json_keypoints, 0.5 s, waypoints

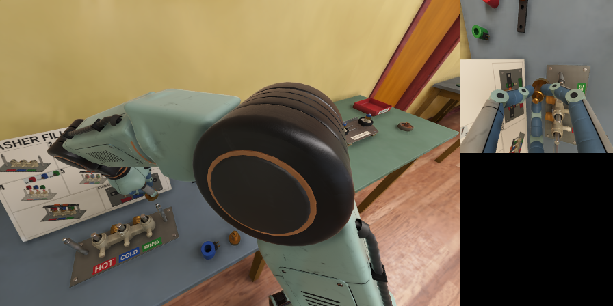R 438 320 1084, 29 -14 -95, -86 40 -32, 15, tips 0 -13 146, 15 9 146, -14 8 146. Base. Camera 53 182 1516, 70 -25 -67, -33 -94 0
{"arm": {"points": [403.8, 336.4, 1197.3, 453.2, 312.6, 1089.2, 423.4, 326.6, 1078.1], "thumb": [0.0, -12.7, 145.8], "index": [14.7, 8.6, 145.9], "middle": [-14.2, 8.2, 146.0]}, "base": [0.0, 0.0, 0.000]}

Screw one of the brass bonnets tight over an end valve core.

{"arm": {"points": [363.8, 377.0, 1195.0, 406.0, 357.3, 1083.9, 388.6, 365.1, 1077.7], "thumb": [0.0, -3.0, 140.9], "index": [-1.2, 1.3, 137.9], "middle": [0.7, 1.1, 138.0]}}
